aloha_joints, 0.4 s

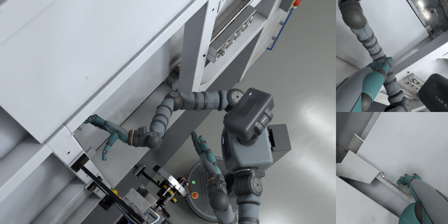R joints 98 3 -62 72 2 -82 150, 647 12 1465, 90 43 0, 43 -90 0, 96, tips 15 -36 106, 21 123 111, 4 131 108, -12 131 104, -30 124 85. L joints 133 77 -80 129 -12 51 -115, 182 43 1443, -62 -77 -15, -78 59 19, 30, tips 55 -104 74, 26 -143 97, 5 -153 102, -17 -145 98, -40 -123 85. Torso joints 839. Camera 425 410 2664, -5 -38 -93, -100 8 2
[2.317, 1.349, -1.393, 2.253, -0.209, 0.887, -2.005, 0.31, 0.055, -0.104, 0.074, 0.026, -0.143, 0.097, 0.005, -0.153, 0.102, -0.017, -0.145, 0.098, -0.040, -0.123, 0.085, 1.706, 0.053, -1.078, 1.250, 0.042, -1.439, 2.626, 1.00, 0.015, -0.036, 0.106, 0.021, 0.123, 0.111, 0.004, 0.131, 0.108, -0.012, 0.131, 0.104, -0.030, 0.124, 0.085, 0.839]

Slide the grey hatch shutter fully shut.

[2.314, 1.345, -1.395, 2.249, -0.211, 0.886, -2.007, 0.31, 0.056, -0.103, 0.074, 0.026, -0.143, 0.097, 0.004, -0.153, 0.102, -0.018, -0.145, 0.098, -0.041, -0.123, 0.085, 1.753, -0.024, -1.137, 1.376, 0.009, -1.761, 2.682, 1.00, 0.015, -0.036, 0.106, 0.021, 0.130, 0.107, 0.004, 0.131, 0.108, -0.012, 0.131, 0.105, -0.030, 0.125, 0.083, 0.839]
